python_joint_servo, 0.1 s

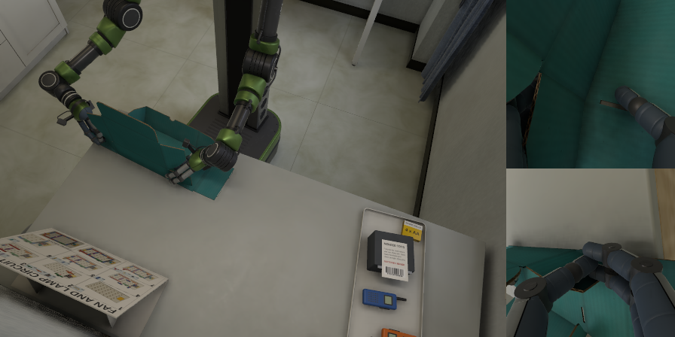R joints 15 25 50 79 -92 64, 626 -159 825, 23 62 -75, 1 -78 -63, 0, tips 0 -2 142, 12 1 145, -12 2 145. L joints 10 13 71 40 -100 -18, 593 136 812, 53 -63 -57, -84 -29 -46, 49, tips 0 33 145, 12 -33 147, -12 -33 146. Torso joints 656. Base. Camera 995 627 1904, -44 -21 -87, -50 87 4
right.servo_j([0.257, 0.432, 0.878, 1.381, -1.607, 1.113])
right.gripper.move(0.000)
right.move_thumb(0.000, -0.002, 0.142)
right.move_index(0.012, 0.001, 0.145)
right.move_middle(-0.012, 0.002, 0.145)
left.servo_j([0.168, 0.234, 1.239, 0.707, -1.742, -0.317])
left.gripper.move(0.049)
left.move_thumb(0.000, 0.033, 0.145)
left.move_index(0.012, -0.033, 0.147)
left.move_middle(-0.012, -0.033, 0.146)
torso.move(0.656)
base.move(0.000, 0.000, 0.000)

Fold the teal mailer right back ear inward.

right.servo_j([0.241, 0.228, 1.198, 1.381, -1.545, 1.158])
right.move_thumb(0.000, -0.003, 0.143)
right.move_middle(-0.012, 0.003, 0.145)
left.servo_j([0.160, 0.230, 1.219, 0.698, -1.704, -0.323])
left.gripper.move(0.064)
left.move_thumb(0.000, 0.049, 0.147)
left.move_index(0.012, -0.032, 0.147)
left.move_middle(-0.012, -0.032, 0.147)
torso.move(0.655)
